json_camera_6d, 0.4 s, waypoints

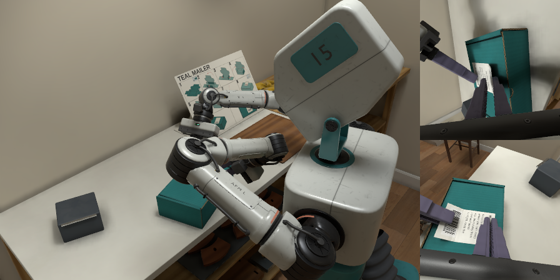R -76 98 1200, -28 94 -17, -89 -20 40, 3. L 6 113 1161, -67 37 64, 59 79 16, 13. Base. Camera 1606, -5 -85 -52
{"right": {"position": [-0.076, 0.098, 1.200], "rotation": [-0.348, -0.262, -0.900, -0.894, -0.196, 0.403], "gripper": 0.003}, "left": {"position": [0.006, 0.113, 1.161], "rotation": [0.450, -0.485, 0.750, 0.586, 0.794, 0.161], "gripper": 0.013}, "base": [0.000, 0.000, 0.000]}

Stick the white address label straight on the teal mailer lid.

{"right": {"position": [-0.076, 0.102, 1.203], "rotation": [-0.352, -0.256, -0.900, -0.894, -0.193, 0.405], "gripper": 0.007}, "left": {"position": [0.020, 0.112, 1.152], "rotation": [0.443, -0.492, 0.750, 0.647, 0.754, 0.113], "gripper": 0.013}, "base": [0.000, 0.000, 0.000]}
